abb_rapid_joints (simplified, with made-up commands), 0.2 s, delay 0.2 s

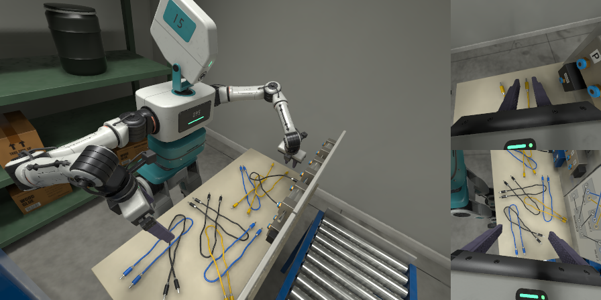R joints 80 87 -51 101 116 -104 -50, 374 -400 249, 12 38 -92, 95 -30 0, 128. L joints 109 32 -125 85 84 -90 133, 539 353 88, 5 55 -84, 100 -10 0, 34. Torso joints 370. Base. Camera 672 -615 764, -40 70 -59, 81 58 14
T_ROB_R: MoveAbsJ [79.7,86.9,-50.6,101.0,115.9,-104.3,-49.8], v10, fine, tool0;
T_ROB_R: g_MoveTo 128.0;
T_ROB_L: MoveAbsJ [108.7,32.3,-124.8,84.6,83.8,-90.3,132.9], v10, fine, tool0;
T_ROB_L: g_MoveTo 33.6;
Set_torso [369.6];
Set_base [0.0,0.0,0.0];

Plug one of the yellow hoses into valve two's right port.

T_ROB_L: MoveAbsJ [106.7,33.2,-124.9,85.5,82.2,-87.8,133.3], v150, fine, tool0;
Set_base [0.1,0.0,0.0];
